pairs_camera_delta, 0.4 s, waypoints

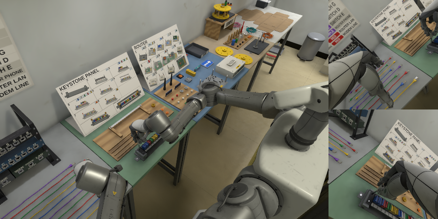R -126 148 1084, -4 70 71, -77 -47 42, 4, tips 16 38 135, 26 58 137, 7 58 135, -11 46 60. L -271 272 848, -4 71 71, 62 57 -54, 104, tips 9 10 133, 25 -112 135, 6 -113 135, -11 -113 131. Base. Camera 995, 5 -71 -71

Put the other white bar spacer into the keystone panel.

R: position x=+0 y=+4 z=+4 grip=-4 thumb thumb_x=-1 thumb_y=+8 thumb_z=-2 index index_x=-2 index_y=-7 index_z=-2 middle middle_x=+0 middle_y=-2 middle_z=-1 ring ring_x=+0 ring_y=+0 ring_z=+0 | L: position x=+0 y=+0 z=+0 rotation rx=-0.1 ry=+0.0 rz=+0.0 thumb thumb_x=+0 thumb_y=+0 thumb_z=+0 index index_x=+0 index_y=+0 index_z=+0 middle middle_x=+0 middle_y=+0 middle_z=+0 | base forward=+0 left=+0 turn_left=+0.0
